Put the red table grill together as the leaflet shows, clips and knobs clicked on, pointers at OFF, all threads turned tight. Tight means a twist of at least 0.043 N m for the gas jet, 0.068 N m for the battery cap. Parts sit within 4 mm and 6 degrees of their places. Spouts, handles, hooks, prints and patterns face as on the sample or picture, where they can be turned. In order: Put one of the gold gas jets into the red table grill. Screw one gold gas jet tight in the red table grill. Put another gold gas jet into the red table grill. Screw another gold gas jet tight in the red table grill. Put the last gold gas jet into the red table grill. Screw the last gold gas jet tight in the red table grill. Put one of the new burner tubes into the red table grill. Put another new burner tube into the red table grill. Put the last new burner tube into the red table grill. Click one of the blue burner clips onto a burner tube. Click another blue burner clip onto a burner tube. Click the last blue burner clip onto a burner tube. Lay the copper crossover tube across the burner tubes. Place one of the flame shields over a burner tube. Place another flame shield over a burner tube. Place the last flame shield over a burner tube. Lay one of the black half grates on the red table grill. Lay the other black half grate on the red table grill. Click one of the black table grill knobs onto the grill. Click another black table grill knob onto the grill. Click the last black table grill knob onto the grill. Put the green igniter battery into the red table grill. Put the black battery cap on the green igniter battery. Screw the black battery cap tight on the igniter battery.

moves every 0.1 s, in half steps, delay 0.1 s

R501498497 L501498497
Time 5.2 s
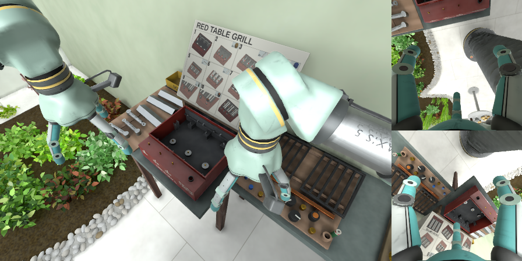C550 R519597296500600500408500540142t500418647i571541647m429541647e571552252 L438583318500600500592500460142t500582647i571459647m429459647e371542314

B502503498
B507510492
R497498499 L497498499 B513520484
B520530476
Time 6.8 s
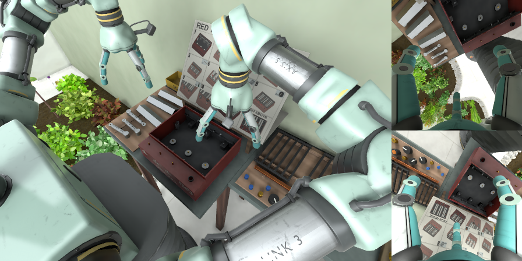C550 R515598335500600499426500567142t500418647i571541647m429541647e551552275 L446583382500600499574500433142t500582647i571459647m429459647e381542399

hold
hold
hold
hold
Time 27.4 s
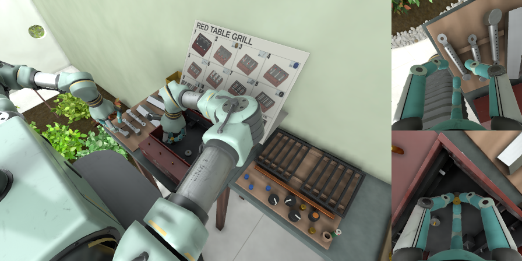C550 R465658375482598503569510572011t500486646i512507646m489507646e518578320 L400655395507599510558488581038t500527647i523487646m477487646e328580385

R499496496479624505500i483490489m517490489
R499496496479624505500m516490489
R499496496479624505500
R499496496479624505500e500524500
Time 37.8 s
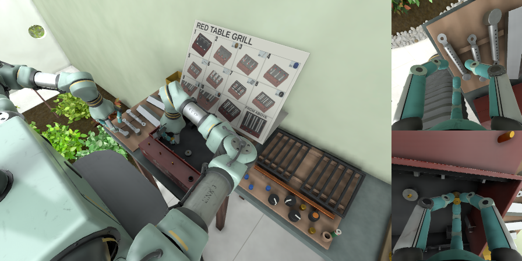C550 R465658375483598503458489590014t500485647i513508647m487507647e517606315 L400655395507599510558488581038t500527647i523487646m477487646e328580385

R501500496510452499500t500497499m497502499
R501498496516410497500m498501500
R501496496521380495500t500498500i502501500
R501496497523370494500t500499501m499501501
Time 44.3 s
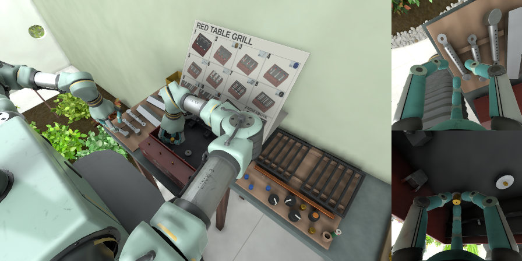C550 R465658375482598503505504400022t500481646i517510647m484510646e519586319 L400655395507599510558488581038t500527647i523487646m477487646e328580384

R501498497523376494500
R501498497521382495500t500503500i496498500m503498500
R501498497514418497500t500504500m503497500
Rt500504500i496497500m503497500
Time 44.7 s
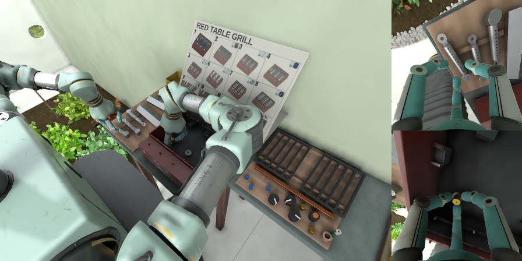C550 R465658375483598503568514428018t500483646i515509647m485509646e519583319 L400655395507599510558488581038t500527647i523487646m477487646e328580384

Rt500504500i495497500m504497500
R499496496500508500500t500502500i495497500m504498500
R499496496494544502500t500502499i496498498m503498498e501516497
R499498496486584503500t500508496i489494493m510494494
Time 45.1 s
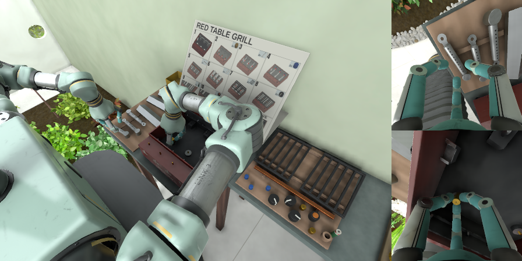C550 R465658375483598504560514421013t500485647i513507647m488508647e519583319 L400655395507599510558488581038t500527647i523487646m477487646e328580384

R499498498480612505500t500513493i483490488m516490489
R499498498479622505500t500514492i481491487m517488488
R501496497479624505500i480493488
R501496497479624505500m514486489
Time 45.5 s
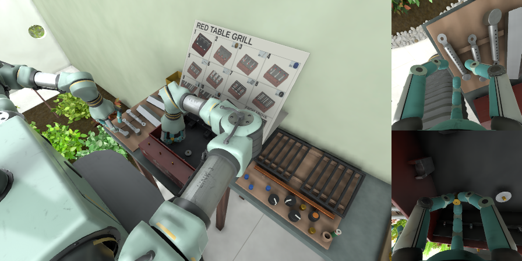C550 R465658375483598504500504400011t500487645i513503646m491510645e519587318 L400655395507599510558488581038t500527647i523487646m477487646e328580385

R501496496479624505500t500512494i479497489m512484490
R501496497479626505500i477499489m510482490
R501496496477626506500i477501489m509480490
R501494496479620505500i476504490m506478491
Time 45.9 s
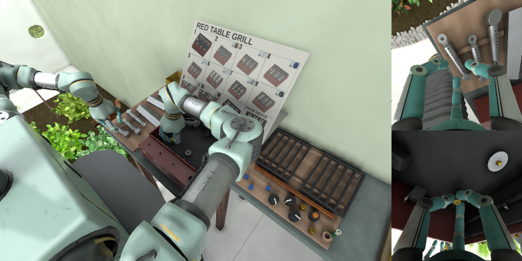C550 R466658375483598504431491428010t500488645i513498645m495513644e519591318 L400655395507599510558488581038t500527647i523487646m477487646e328580385

R499496496508460497500t501512494i477506490m505475490
R497496499t501512494i479509492m505474490
hold
hold
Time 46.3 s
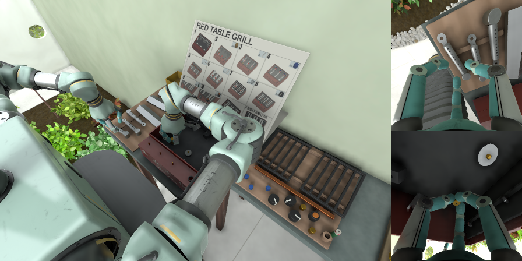C550 R466658374483599504444494418009t500487645i510500645m492512646e520590318 L400655395507599510558488580038t500527647i523487646m477487646e328580384

hold
R499498498
R501498496t501509495i486502493m509482491
Rt500503499i495501499m503494498
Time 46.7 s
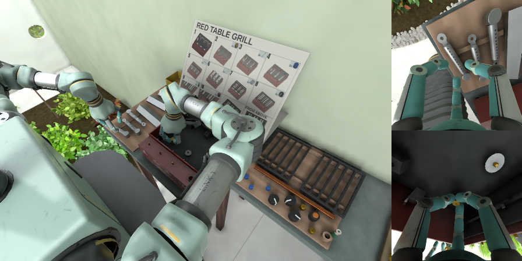C550 R466658374483598504445494417009t500488645i510500644m491512646e520590318 L400655395507599510558488581038t500527647i523487646m477487646e328580384

R501498496t500499500i501500500m499500500
Rt500498500i502502500m498501500
Rt500497500i502503500m497501500
Ri502503500
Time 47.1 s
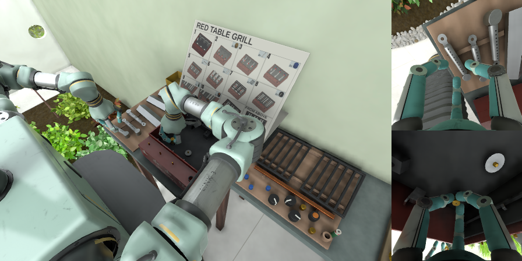C550 R466658374483598504445494417014t500485646i513500645m490514646e520590317 L400655395507599510558488581038t500527647i523487646m477487646e328580384

Rt500498500m498500500
Rt500499500i503503500m498499500
Rt500499500i502505501m497497500
Rt500499501i502506502m496496501
Rt500499501
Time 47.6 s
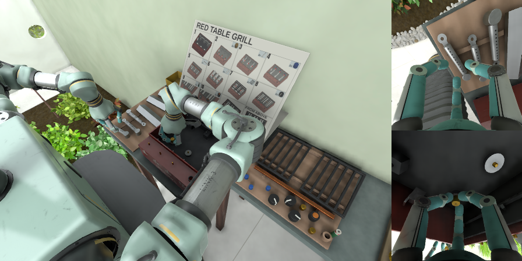C550 R466659374483598504445494417018t500483646i515505645m487512646e520590317 L400655395507599510558488581038t500527647i523487646m477487646e328580385

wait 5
R499496498
hold
hold
R499476498
R501454496t500499500i501501500
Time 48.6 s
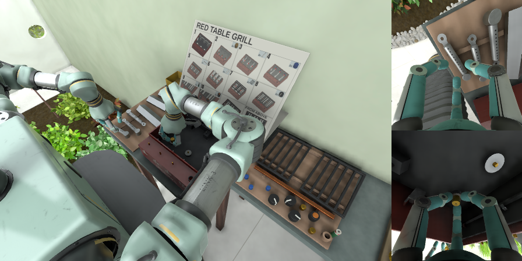C550 R466658374483598504445494417021t500482647i516508647m484510647e520589318 L400655395507599510558488581038t500527647i523487646m477487646e328580385

R504436492500498500500
R512434485502494499500m499500500
R532438470502486499500
R555444452503476497500
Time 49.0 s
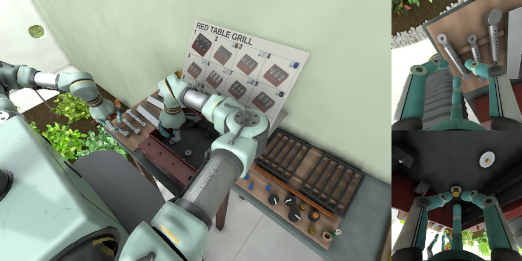C550 R468647372483599504448495415022t500481647i517509647m483510647e523582316 L400655395507599510558488581038t500527647i523487646m477487646e328580385

R582452432505466496500
R601460417506458494500
R612468407506454494500
R615474404504450492500m500499500
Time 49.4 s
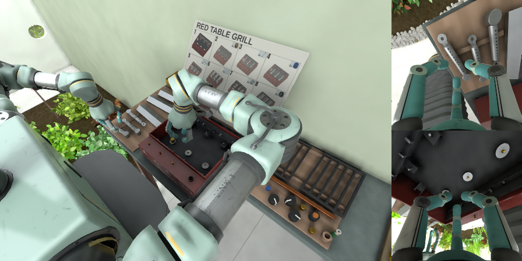C550 R485640359486599504469500405022t500481647i517509647m483510647e538574303 L400655395507599510558488581038t500527647i523487646m477487646e328580385

R616482401504450492500
R615488404504450492500
R615496404504450492500
R615500404502450493500
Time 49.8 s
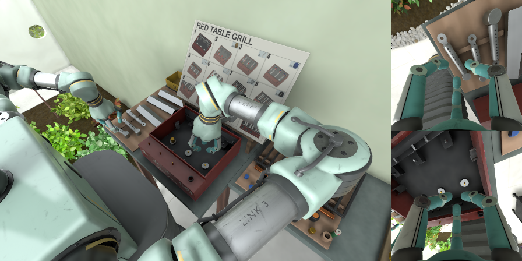C550 R503638345489599503496503400022t500481647i517509647m483509647e551568282 L400655395507599510558488581038t500527647i523487646m477487646e327580384

R617508403502450493500
R616514401502450493500
R617520403502450493500
R617524403502450493500
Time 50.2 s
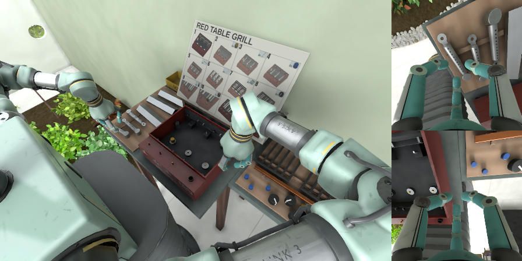C550 R524639328492600502526504404022t500481647i517509647m483509647e558566261 L400655395507599510558488581038t500527647i523487646m477487646e327580384

R615528404502448493500
R615528404502448493500
R617530403500448494500
R617532403500450494500
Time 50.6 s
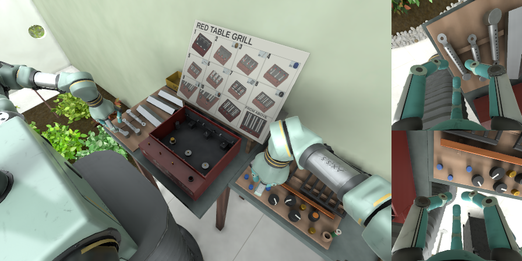C550 R548645309495600501558504419022t500481647i517509647m483509647e559567241 L400655395507599510558488581038t500527647i523487646m477487646e327580384

R615532404500450494500
R610530408500452494500
R597526418500456494500
R580522432501464496500
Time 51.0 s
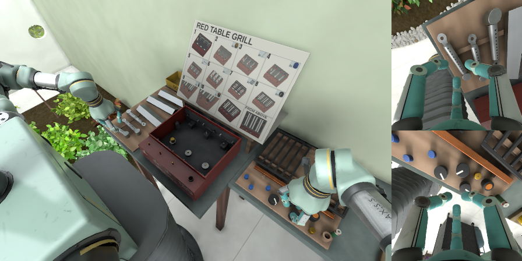C550 R566651294498600500577502436022t500481647i517509647m483509647e558570226 L400655395507599510558488581038t500527647i523487646m477487646e327580384

R554518454499474496500
R531514473
R513506487499492498500
hold
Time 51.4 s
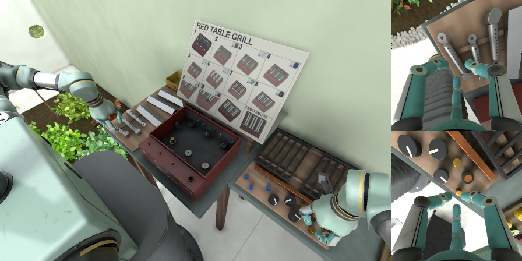C550 R576654287500600500586500448022t500481647i517509647m483509647e557571223 L400655395507599510558488581038t500527647i523487646m477487646e328580384

hold
hold
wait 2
R496498501
hold
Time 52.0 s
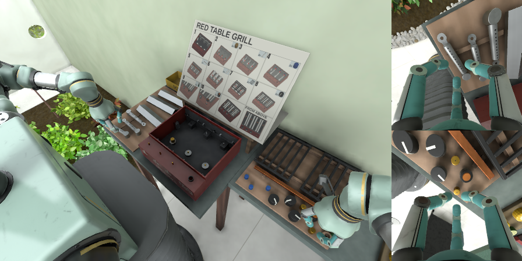C550 R576654286500600500586500449022t500481647i517509647m483509647e557571223 L400655395507599510558488581038t500527647i523487646m477487646e328580384

R496498501
hold
hold
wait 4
R499504498
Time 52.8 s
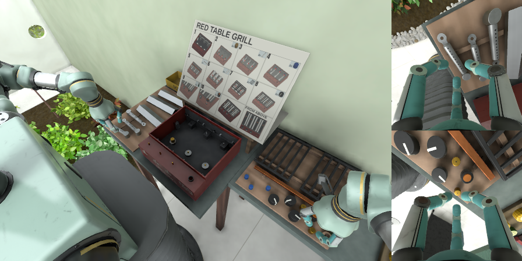C550 R576654287500600500586500449022t500481647i517509647m483509647e558571223 L400655395507599510558488581038t500527647i523487646m477487646e328580384

R499510498
R501518496
R501524496
R499528496
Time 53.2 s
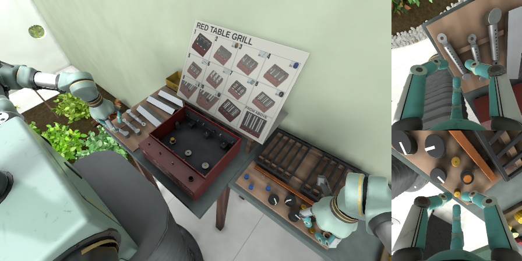C550 R576658286500600500586500449022t500481647i517509647m483509647e558573223 L400655395507599510558488581038t500527647i523487646m477487646e328580384

R499528498
R499524498
R499520498
R497512499
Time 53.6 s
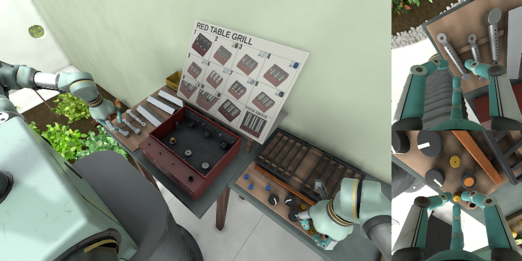C550 R576663286500600500586500449022t500481647i517509647m483509647e558575224 L400655395507599510558488581038t500527647i523487646m477487646e328580384

R497508499
hold
hold
hold
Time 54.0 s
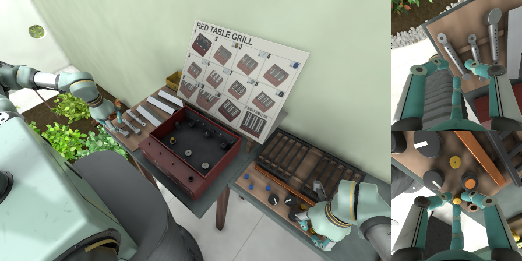C550 R576664286500600500586500449022t500481647i517509647m483509647e558575225 L400655395507599510558488581038t500527647i523487646m477487646e328580384

Rt500505500i495498500m505497500
hold
Rt500505500i495498500m505497500
Rt500505500i495497500m505497500
Rt500503498i495497497m505497497
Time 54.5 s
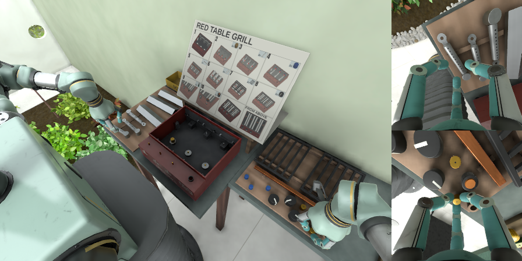C550 R576664286500600500586500449013t500486647i513508648m487507648e558575225 L400655395507599510558488581038t500527647i523487646m477487646e328580384

Rt500508496i489494494m511494493
R499500498t500512493i484491489m517491489
Rt500513493i484491490
hold
